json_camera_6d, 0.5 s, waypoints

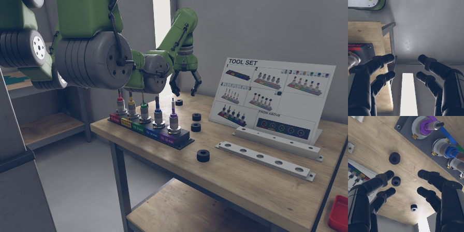R 45 -98 902, 4 86 51, -100 0 7, 42, tips 18 -29 147, 18 29 147, -18 29 147, -18 -29 147. L -429 -153 1114, 13 87 47, -74 -23 63, 42, tips 18 29 146, 18 -29 146, -18 -29 147, -18 29 147. Base. Camera 425, -4 -92 -38
{"right": {"position": [0.045, -0.098, 0.902], "rotation": [-0.057, 0.511, -0.858, -0.998, 0.004, 0.069], "gripper": 0.042, "thumb": [0.018, -0.029, 0.147], "index": [0.018, 0.029, 0.147], "middle": [-0.018, 0.029, 0.147], "ring": [-0.018, -0.029, 0.147]}, "left": {"position": [-0.429, -0.153, 1.114], "rotation": [-0.655, 0.430, -0.621, -0.745, -0.229, 0.627], "gripper": 0.042, "thumb": [0.018, 0.029, 0.146], "index": [0.018, -0.029, 0.146], "middle": [-0.018, -0.029, 0.147], "ring": [-0.018, 0.029, 0.147]}, "base": [0.000, 0.000, 0.000]}

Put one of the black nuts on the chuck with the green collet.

{"right": {"position": [0.088, -0.080, 0.999], "rotation": [0.487, 0.368, -0.792, -0.874, 0.212, -0.438], "gripper": 0.042, "thumb": [0.019, -0.029, 0.147], "index": [0.018, 0.029, 0.147], "middle": [-0.018, 0.029, 0.147], "ring": [-0.018, -0.029, 0.147]}, "left": {"position": [-0.429, -0.153, 1.114], "rotation": [-0.655, 0.430, -0.621, -0.745, -0.230, 0.627], "gripper": 0.042, "thumb": [0.018, 0.029, 0.146], "index": [0.018, -0.029, 0.146], "middle": [-0.018, -0.029, 0.147], "ring": [-0.018, 0.029, 0.147]}, "base": [0.000, 0.000, 0.000]}
